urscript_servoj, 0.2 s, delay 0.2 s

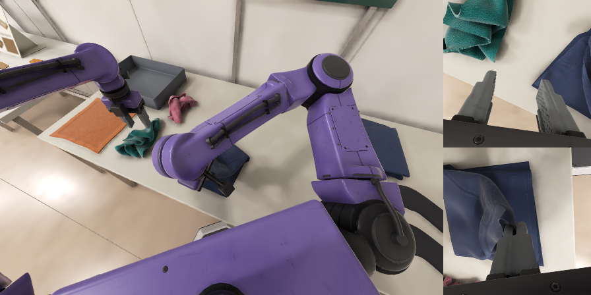R joints 108 20 90 129 -40 -120 101, 299 -26 986, 19 -17 -97, -73 64 -25, 2. L joints 127 29 54 87 -29 -94 -128, 548 154 1012, 0 0 -100, -34 -94 0, 51. Torso joints 713. Base. Head -17 57. Camera 117 -20 1415, 52 -16 -84, -29 -96 0
servoj([1.8762, 0.3464, 1.5719, 2.2587, -0.6981, -2.0880, 1.7559]) # right
rq_move(250) # right
servoj([2.2102, 0.5082, 0.9491, 1.5131, -0.5048, -1.6370, -2.2298]) # left
rq_move(116) # left
set_torso([0.713])
set_base([0.000, 0.000, 0.0000])
set_head([-0.2993, 1.0003])

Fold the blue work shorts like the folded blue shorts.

servoj([1.9561, 0.5176, 1.6192, 2.2104, -0.5717, -2.1849, 1.5916]) # right
rq_move(255) # right
servoj([2.2112, 0.5084, 0.9493, 1.5127, -0.5038, -1.6383, -2.2297]) # left
set_base([0.000, 0.000, 0.0003])
